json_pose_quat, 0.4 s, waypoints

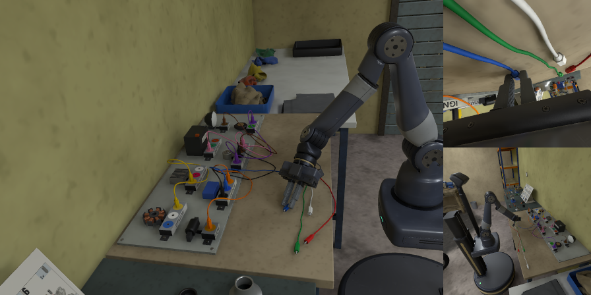R 463 209 17, 31 71 -63, -91 40 0, 12. Base. Camera 372 1089 684, 26 -85 -46, -96 -24 -11
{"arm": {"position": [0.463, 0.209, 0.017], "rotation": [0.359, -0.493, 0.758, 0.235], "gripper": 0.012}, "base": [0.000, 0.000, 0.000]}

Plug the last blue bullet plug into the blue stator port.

{"arm": {"position": [0.489, 0.233, 0.109], "rotation": [0.331, -0.663, 0.658, 0.133], "gripper": 0.000}}
